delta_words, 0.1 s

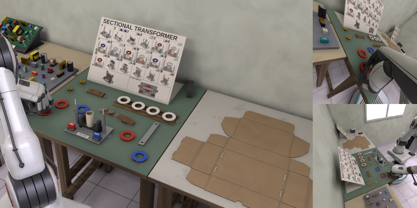R -434 901 1146, 10 99 2, 98 -11 19, 0, tips 24 51 154, 26 79 157, 9 61 96, -14 57 86, -30 57 78. Base. Camera 899, 3 58 81, 100 -5 0

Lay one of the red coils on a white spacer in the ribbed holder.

R down 3 near 1 tipaway 0 open 1t502516493i503485491m500500497r500501497l500501498 B500500500
